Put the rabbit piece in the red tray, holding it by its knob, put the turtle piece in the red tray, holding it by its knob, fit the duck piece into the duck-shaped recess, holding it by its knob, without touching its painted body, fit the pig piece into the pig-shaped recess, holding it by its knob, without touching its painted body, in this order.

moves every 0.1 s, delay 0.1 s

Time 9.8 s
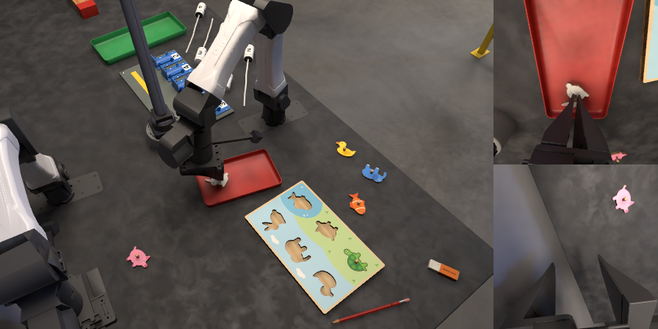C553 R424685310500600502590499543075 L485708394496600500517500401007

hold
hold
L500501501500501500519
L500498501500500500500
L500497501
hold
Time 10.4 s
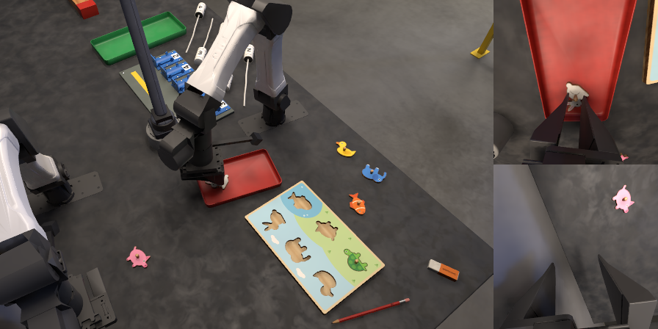C553 R424685310500600502590499543075 L486708394496600500517500401026

L499498500
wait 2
L501486497498500500500
L505475494
L515467486497500500500
L528466477497500500500
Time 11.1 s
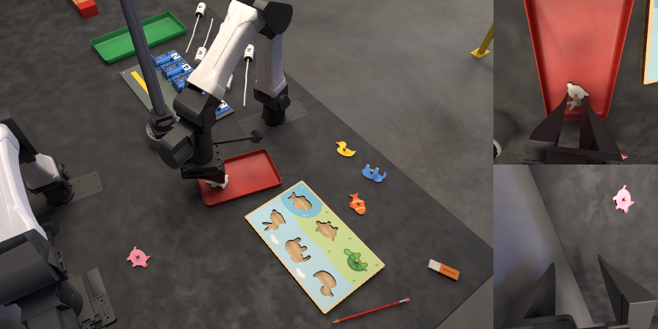C553 R424685310500600502590499543075 L487704394497600500517501401026

L542476470
L551487467499500498500
L555494464498500498500
L555498461497500498500
L556500464
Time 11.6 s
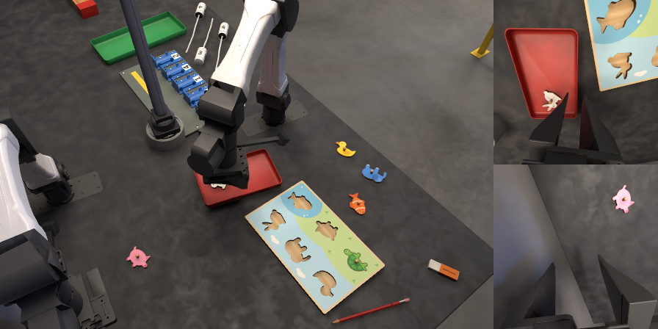C553 R424685311500600502590499543075 L505697380498600497517497402026

L556501467500500498500
L556501467
L556500466500500498500
L557499466
L557498467500500498500
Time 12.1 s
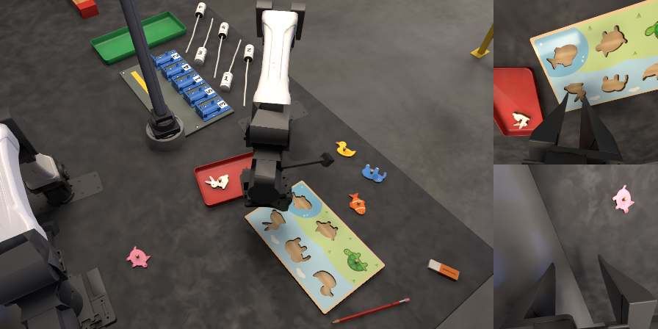C553 R424685310500600502590499543075 L528697365500600495517495402026

L557500467500500499500
L557502467499500499500
L555505467
L550507468499500501500
L542511472
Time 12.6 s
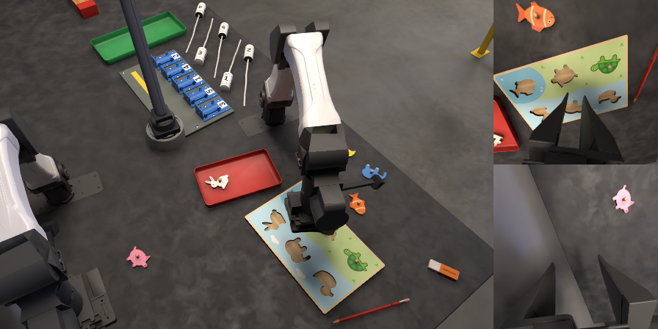C553 R424685310500600502590499543075 L551697350502600493517493402026

L535514478500500501500
L524516483500500500500
L514516487499500500500
L507513492
hold
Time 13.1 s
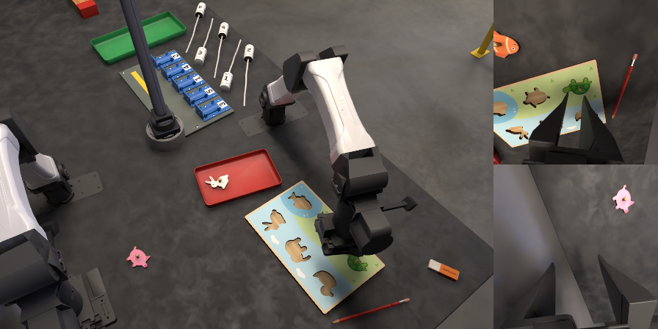C553 R424685310500600502590499543075 L562702342501600492517492402026

hold
hold
L501508496503500502500
L500513496506500503500
L500516496507500503500
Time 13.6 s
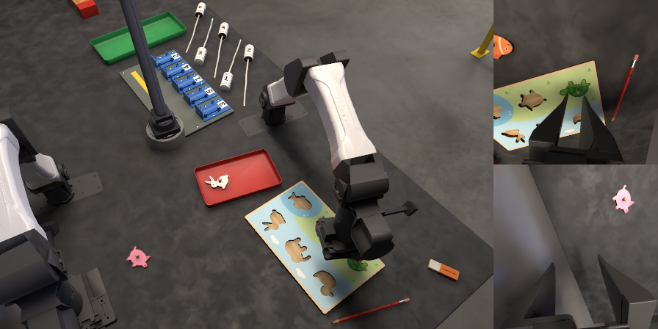C553 R424685310500600502590499543075 L562704340500600494517494402026

L501515498506500503500
L501511498
L499508498503500502500
L499507498
L500507499
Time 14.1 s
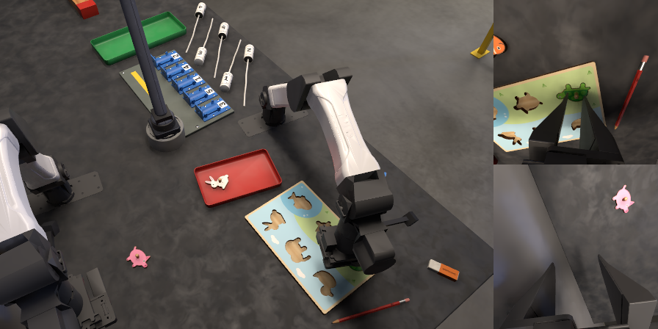C553 R424685310500600502590499543075 L562708339498600499517500401026

L500507500
hold
hold
L500502499501500501481
L500499499500500500500
hold
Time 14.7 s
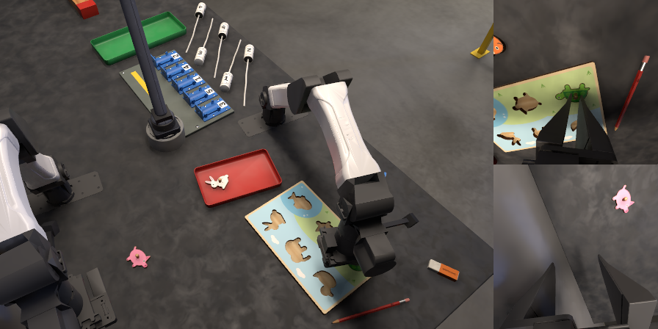C553 R424685310500600502590499543075 L562708339498600500517500401007

L501499500500500500497
hold
L499500499
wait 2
L500498499
L499497499501500501500
L500493499
L498491499
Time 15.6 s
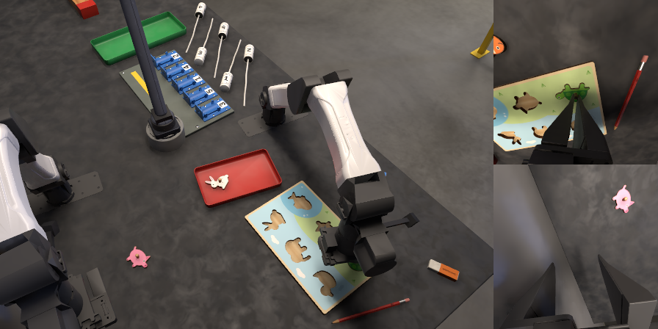C553 R424685310500600502590499543075 L562707339498600500517500401006

L498495499
hold
L500502500
hold
L497500499
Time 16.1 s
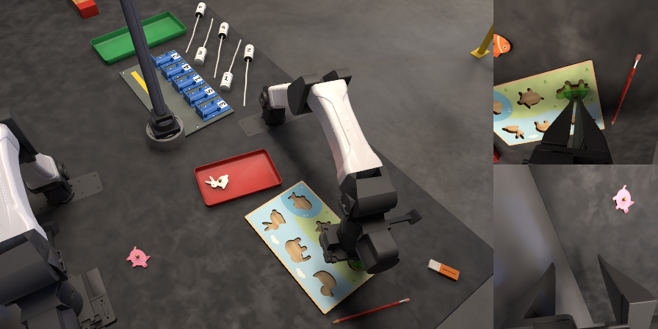C553 R424685310500600502590499543075 L562704339498600500517500401006

L494489499499500500500
L490478501498500500500
L480476513
L470476526
L461480539
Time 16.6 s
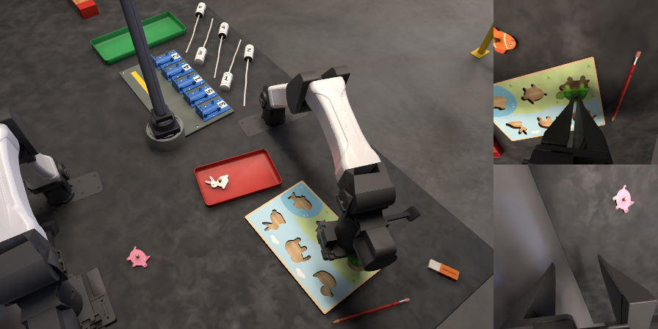C553 R424685310500600502590499543075 L558700341498600500517500401006

L457486545498500501500
L457493547
L458499549
L458501551
L458501551
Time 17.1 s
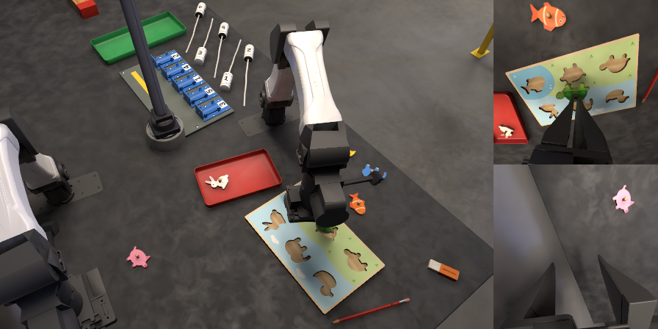C553 R424685310500600502590499543075 L541696361498600499517499401006

L459499550
L460498548500499500500
L458498548
L457498549500500501500
L458501548
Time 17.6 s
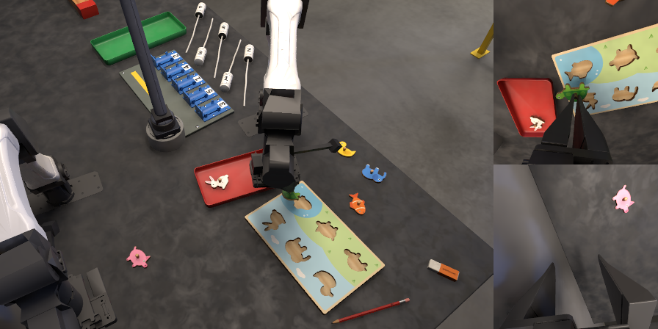C553 R424685310500600502590499543075 L525696380497600499517500401006

L462505546
L468513540499500499500
L475519533499499498500
L483524522500499498500
L489526513501500498500
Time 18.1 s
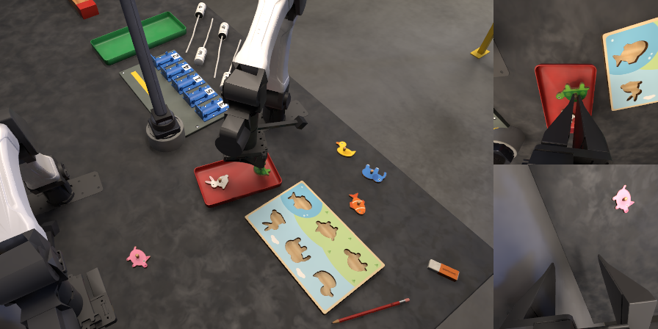C553 R424685310500600502590499543075 L509700399498600500517500401006

L495523505
L498519502
L500513502
hold
hold
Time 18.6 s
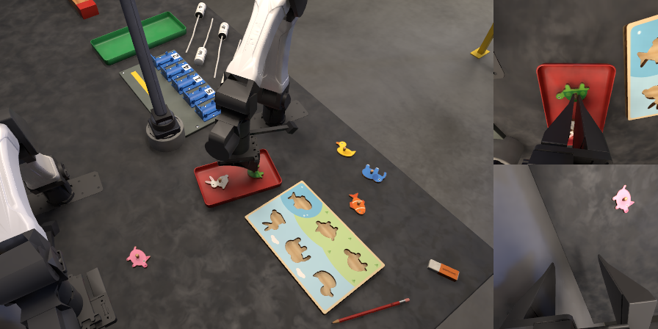C553 R424685310500600502590499543075 L507707401498600500516500401006

hold
L500501501500500500519
L500499500
hold
hold
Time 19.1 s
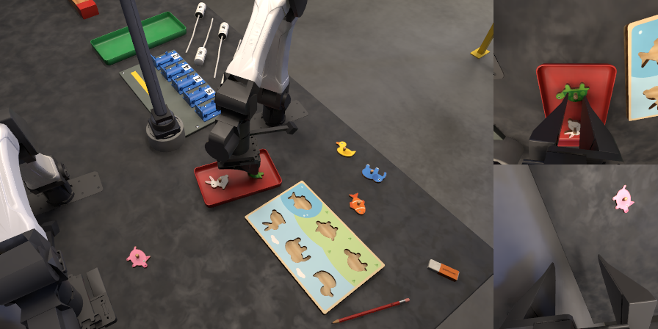C553 R424685310500600502590499543075 L507707401498600500516500401025

hold
L503488499499498500500
L509477500499496500500
L523473507499492500500
L538477516500487499500
L552484521500483499500
L559492524501482499500
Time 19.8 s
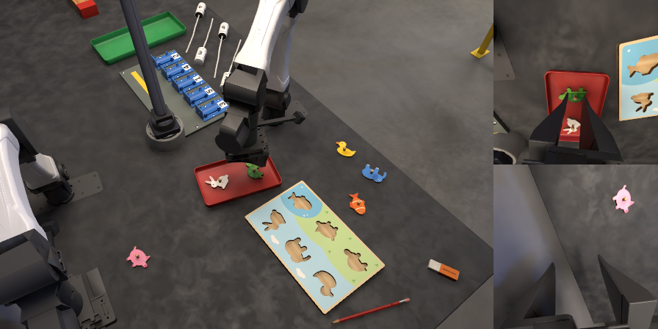C553 R424685310500600502590499543075 L516700404499600500527500404025

L562498527502481499500
L561500527502481499500
L563499522501480499500
L565498518500480499500
L564499519500481499500
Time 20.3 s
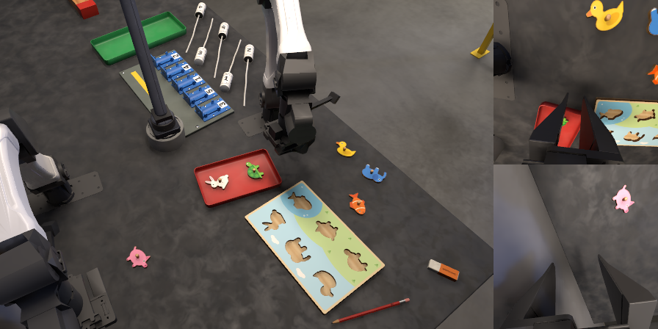C553 R424685310500600502590499543075 L543699412500600500554500416025

L562501519500481499500
L556507517500483499500
L546513514501486499500
L530518511501490500500
L515520508502493501500
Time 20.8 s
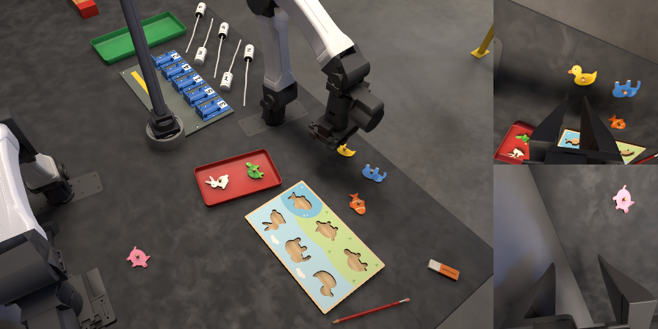C553 R424685310500600502590499543075 L565702419500600501573500432025

L506515505
hold
hold
hold
L499508501500500501500
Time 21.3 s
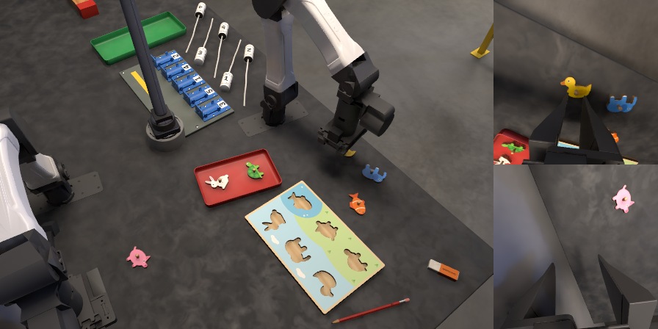C553 R424685310500600502590499543075 L568705420500600501576501435025

L498511500500500502500
L498512500
L499510500
L500508501
L499506501
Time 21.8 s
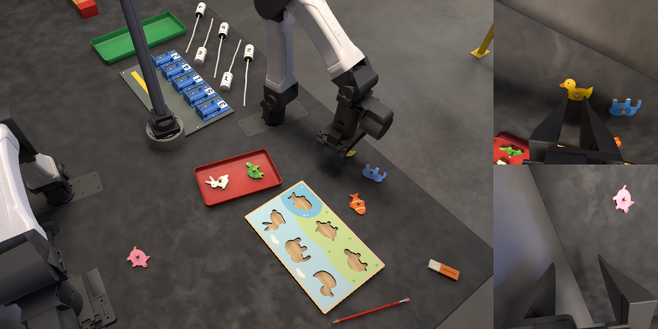C553 R424685310500600502590499543075 L568709420499600501576502435025

L499505500
L499505500
hold
hold
hold
L499501500500500500481
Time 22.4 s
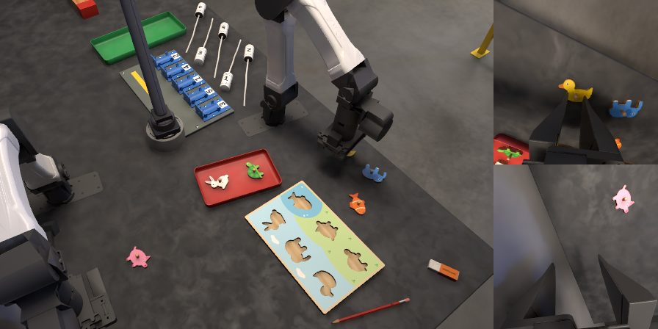C553 R424685310500600502590499543075 L568709420499600501576502435025

L500499499
hold
hold
hold
L501490499499500499497
L501482499
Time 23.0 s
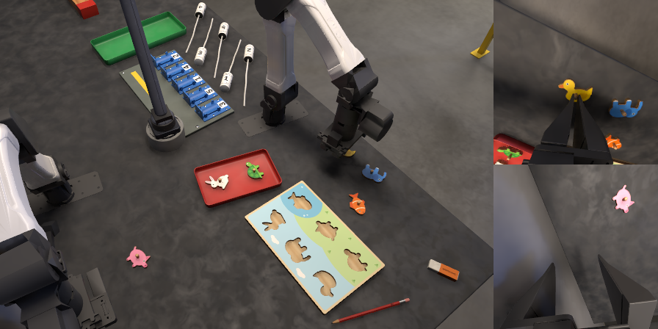C553 R424685310500600502590499543075 L568709419499600501576502435007

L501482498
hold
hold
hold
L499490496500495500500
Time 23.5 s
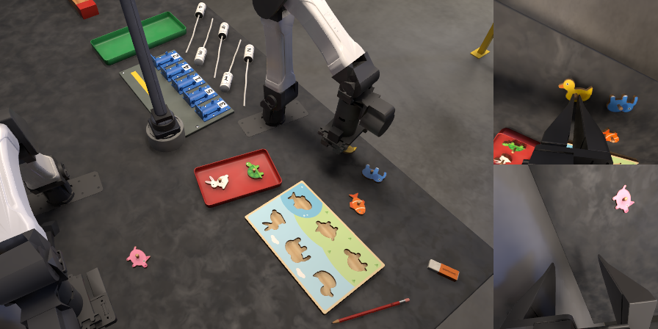C553 R424685310500600502590499543075 L567705420499600501576502435007

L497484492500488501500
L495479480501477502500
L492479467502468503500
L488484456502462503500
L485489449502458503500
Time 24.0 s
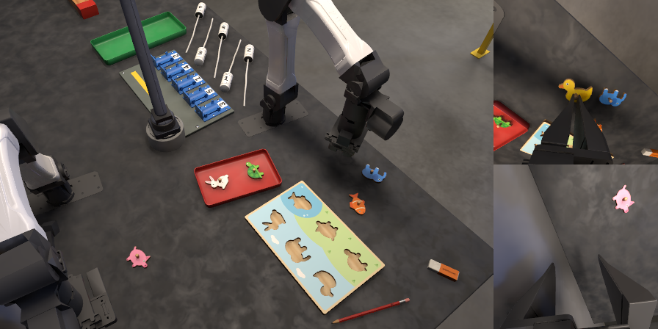C553 R424685311500600502590499543075 L565698410496600502593504464007

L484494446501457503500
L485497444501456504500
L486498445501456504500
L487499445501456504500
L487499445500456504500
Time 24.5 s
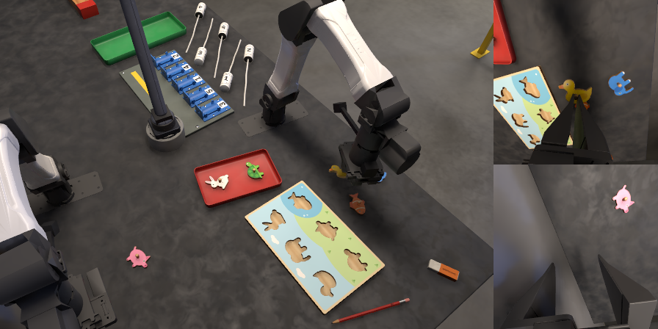C553 R424685310500600502590499543075 L559696388492600499595508529007

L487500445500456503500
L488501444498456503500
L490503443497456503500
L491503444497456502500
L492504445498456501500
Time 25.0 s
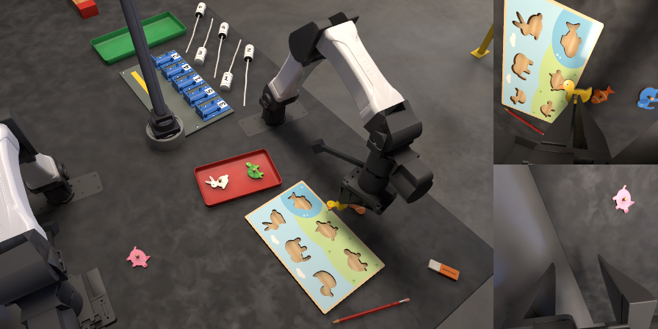C553 R424685310500600502590499543075 L554696365492599490557512581007

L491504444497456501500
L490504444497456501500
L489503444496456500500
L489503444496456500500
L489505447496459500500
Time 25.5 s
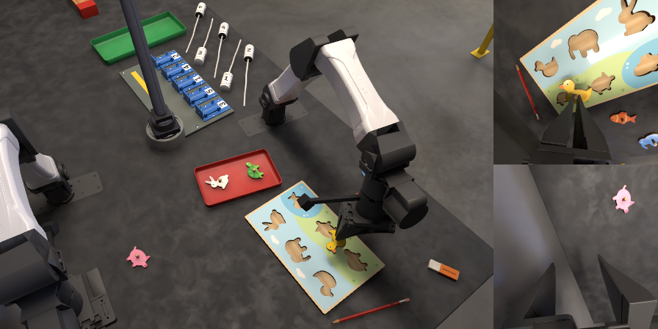C553 R424685310500600502590499543075 L549697342500599483495517598007

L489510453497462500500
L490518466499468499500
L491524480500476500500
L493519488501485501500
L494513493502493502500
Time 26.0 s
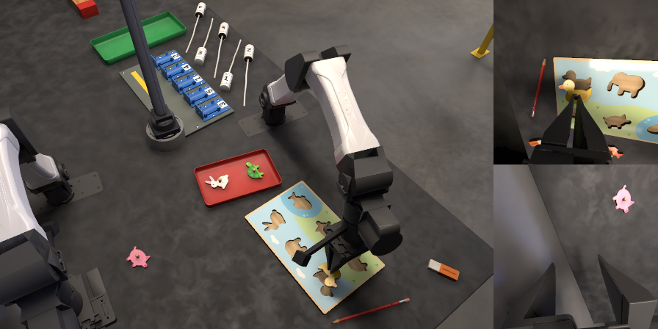C553 R424685310500600502590499543075 L545702329507598482453519586007

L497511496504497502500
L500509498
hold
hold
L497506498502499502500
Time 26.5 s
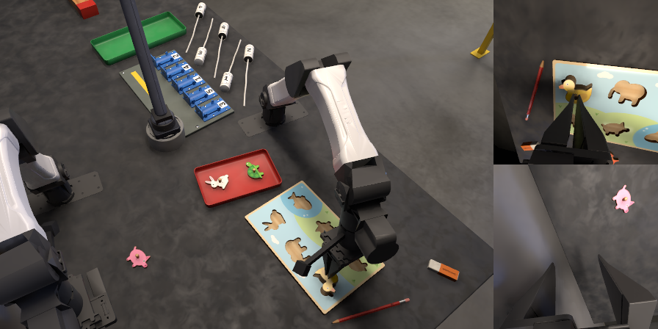C553 R424685310500600502590499543075 L545704329506599485451516586007

L496509497503499504500
L497511498504499504500
L497511498504499503500
L497508500
L498506501503499502500
